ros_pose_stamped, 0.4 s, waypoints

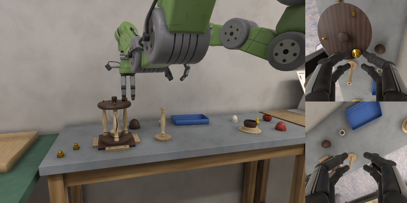R 543 -194 262, 0 0 -100, -80 -60 0, 37, tips 18 -27 147, 18 26 147, -18 26 147, -18 -26 147. L 603 25 191, 0 0 -100, 87 -50 0, 28, tips 19 22 146, 18 -22 147, -18 -21 147, -18 21 147. Base. Camera -131 440 334, 79 -58 -20, -60 -80 -1
right_pose: {position: {x: 0.5427, y: -0.1943, z: 0.2618}, orientation: {x: -0.894, y: 0.448, z: 0.000, w: 0.002}}
right_gripper: {position: 0.0365}
right_thumb: {thumb_x: 0.0184, thumb_y: -0.0265, thumb_z: 0.1467}
right_index: {index_x: 0.0184, index_y: 0.0260, index_z: 0.1467}
right_middle: {middle_x: -0.0184, middle_y: 0.0260, middle_z: 0.1467}
right_ring: {ring_x: -0.0184, ring_y: -0.0260, ring_z: 0.1467}
left_pose: {position: {x: 0.6030, y: 0.0250, z: 0.1915}, orientation: {x: 0.865, y: 0.502, z: -0.001, w: 0.001}}
left_gripper: {position: 0.0283}
left_thumb: {thumb_x: 0.0187, thumb_y: 0.0223, thumb_z: 0.1463}
left_index: {index_x: 0.0184, index_y: -0.0221, index_z: 0.1468}
left_middle: {middle_x: -0.0184, middle_y: -0.0214, middle_z: 0.1467}
left_ring: {ring_x: -0.0184, ring_y: 0.0212, ring_z: 0.1466}
base: {forward: 0.0000, left: 0.0000, turn_left: 0.000}

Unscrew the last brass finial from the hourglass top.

right_pose: {position: {x: 0.5428, y: -0.1943, z: 0.2617}, orientation: {x: -0.894, y: 0.448, z: 0.000, w: 0.002}}
right_gripper: {position: 0.0369}
right_thumb: {thumb_x: 0.0184, thumb_y: -0.0267, thumb_z: 0.1467}
right_index: {index_x: 0.0184, index_y: 0.0263, index_z: 0.1468}
right_middle: {middle_x: -0.0184, middle_y: 0.0263, middle_z: 0.1468}
right_ring: {ring_x: -0.0184, ring_y: -0.0263, ring_z: 0.1468}
left_pose: {position: {x: 0.5968, y: 0.0314, z: 0.1877}, orientation: {x: 0.965, y: 0.261, z: 0.000, w: 0.001}}
left_gripper: {position: 0.0051}
left_thumb: {thumb_x: 0.0187, thumb_y: 0.0175, thumb_z: 0.1462}
left_index: {index_x: 0.0184, index_y: -0.0150, index_z: 0.1468}
left_middle: {middle_x: -0.0184, middle_y: -0.0153, middle_z: 0.1467}
left_ring: {ring_x: -0.0184, ring_y: 0.0151, ring_z: 0.1466}
